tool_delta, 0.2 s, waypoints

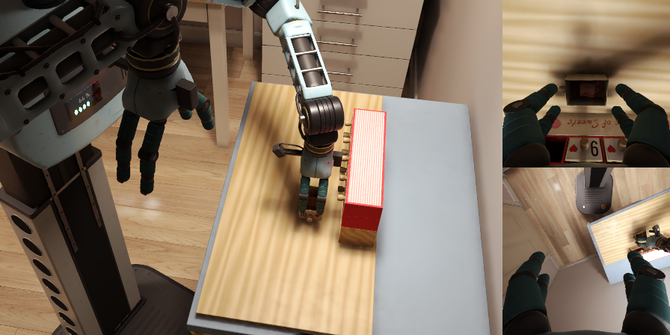R -111 561 542, 0 100 0, 53 0 85, 112, tips 19 -66 131, 19 66 131, -19 66 131, -19 -66 131. L 129 1001 831, -1 100 0, 16 1 99, 80, tips 19 49 131, 19 -48 131, -19 -48 131, -19 48 131. Base. Camera 1873, 0 74 67, 100 1 0

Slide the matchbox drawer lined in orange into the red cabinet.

R500500500500500500500 L501500511500500500501t500500500i500500500m500500500r500500500 B500500500
